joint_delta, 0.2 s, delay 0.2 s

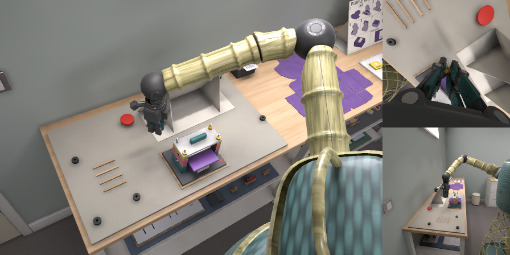R joints 119 41 53 111 -80 -70 31, 704 -187 189, 5 -7 -100, 51 -85 8, 12. Torso joints 729. Base. Camera 130 248 1097, 43 -46 -78, -65 -76 10

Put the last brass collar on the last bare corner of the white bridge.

R537568497582491480397488 B500500500
